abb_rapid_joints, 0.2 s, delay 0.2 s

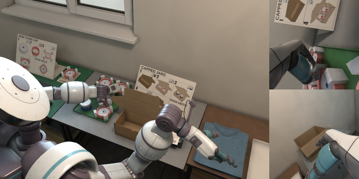R joints 48 -4 20 135 115 100 -107, 513 -535 531, 65 -49 -58, -61 -79 0, 83, tips 21 -14 152, 22 125 154, 8 54 93. L joints 57 46 -65 83 2 -50 31, 825 398 64, 30 57 -76, -93 34 -11, 15, tips 21 -33 153, 23 -83 155, 8 -54 93. Torso joints 541. Base. Camera -129 -640 1376, 56 48 -68, 63 -77 -2
T_ROB_R: MoveAbsJ [48.0,-3.6,19.7,134.9,114.8,99.6,-107.1], vmax, fine, tool0;
T_ROB_R: g_MoveTo 83.3;
T_ROB_R: Set_thumb [21.4,-13.8,151.8];
T_ROB_R: Set_index [21.9,125.5,154.1];
T_ROB_R: Set_middle [8.3,54.3,93.1];
T_ROB_L: MoveAbsJ [56.7,46.1,-64.9,82.9,2.2,-49.9,30.7], vmax, fine, tool0;
T_ROB_L: g_MoveTo 14.8;
T_ROB_L: Set_thumb [21.2,-33.1,153.0];
T_ROB_L: Set_index [22.8,-82.6,154.5];
T_ROB_L: Set_middle [8.5,-54.0,93.3];
Set_torso [541.4];
Set_base [0.0,0.0,0.0];

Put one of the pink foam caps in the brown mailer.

T_ROB_R: g_MoveTo 83.7;
T_ROB_R: Set_thumb [21.2,-13.5,151.9];
T_ROB_R: Set_index [21.7,129.5,152.5];
T_ROB_R: Set_middle [8.2,54.3,93.3];
T_ROB_L: MoveAbsJ [56.3,45.7,-64.9,82.2,1.5,-49.3,31.1], vmax, fine, tool0;
T_ROB_L: g_MoveTo 11.4;
T_ROB_L: Set_thumb [21.2,-37.1,153.0];
T_ROB_L: Set_index [22.8,-80.6,154.6];
T_ROB_L: Set_middle [8.4,-54.1,93.5];
Set_base [0.1,0.1,0.0];
